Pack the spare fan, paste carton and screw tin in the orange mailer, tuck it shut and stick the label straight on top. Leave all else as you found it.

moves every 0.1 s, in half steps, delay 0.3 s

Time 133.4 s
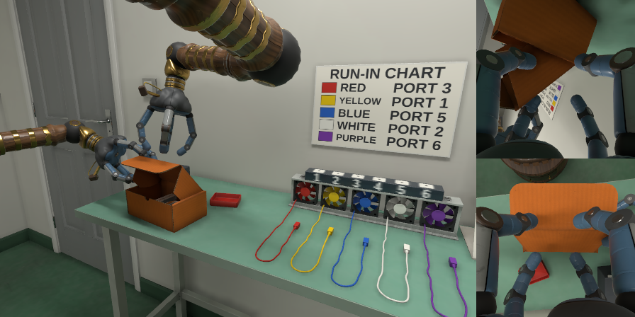C515 R444547467482595474481522596076t500452679i548500679m500548679r453500679e517487400 L420571492589543482470582548080t500551679i551499679m500451679r449500679e294536421

R493526486
R491536480500502500500 Li500500501m502502500
R491538480504502499500
R491534480510500492500
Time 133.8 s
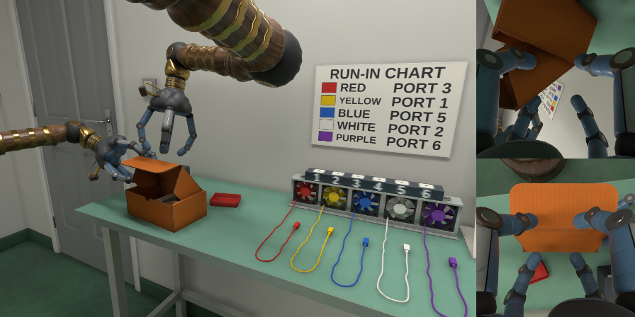C515 R444548467482595475481522596076t500452679i548500679m500548679r453500679e517488400 L420571492589543482470583548080t500551679i551500678m500451678r449500679e294536421

R492524484520500485500e510502492 Lm502502500
R494516487527500480500e514490493 Lm501501500
R494512489529500480500 Lm499498500
R497514491531500479500
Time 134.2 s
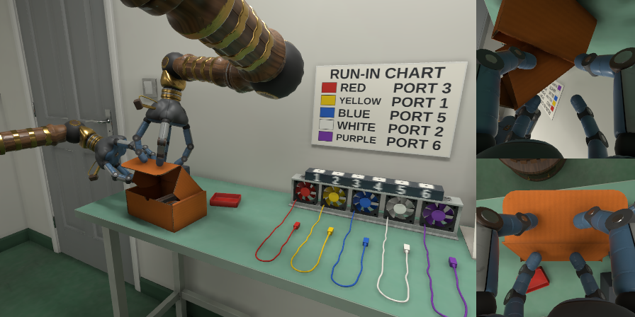C515 R442555464483596477482520596076t500452679i548500679m500548679r453500679e518493397 L419571492588543482470582548080t500551679i551500679m501451678r449500679e294536421

R497516491531500479500 Lm498498501
R497516492529500480500
R497518492528500478500
R497520492528500478500i499502500e492494509
